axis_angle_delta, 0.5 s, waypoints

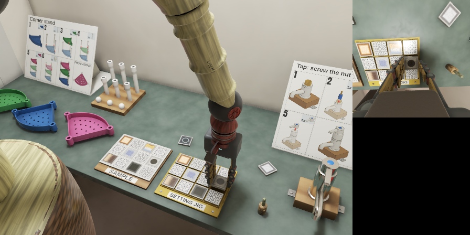R 295 -491 49, 0 1 -100, -39 -92 0, 43. Camera -285 -440 773, 76 9 -64, 7 -100 -6

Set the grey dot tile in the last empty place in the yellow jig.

position: -0.1 0.0 -0.6; rotation: -0.57 -0.31 0.76 0.6; gripper: 3.9
